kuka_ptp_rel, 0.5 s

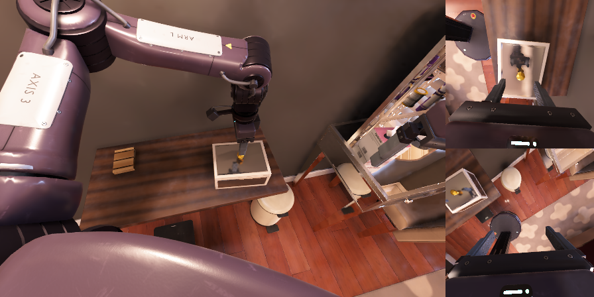R joints -11 133 40 123 -79 44 148, 403 -238 1248, 3 -2 -100, 2 -100 2, 110. L joints 111 21 -113 95 -73 16 96, 512 88 1051, 0 0 -100, 92 38 0, 60. Torso joints 820. Base. Head 17 53. Camera 153 39 1522, 56 17 -81, 29 -96 0

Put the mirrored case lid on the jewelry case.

R: PTP_REL {A1 -0.10, A2 0.00, A3 -0.19, A4 -0.24, A5 0.01, A6 -0.06, A7 -0.28}
L: PTP_REL {A1 6.16, A2 7.23, A3 -2.58, A4 11.58, A5 1.31, A6 1.16, A7 3.31}
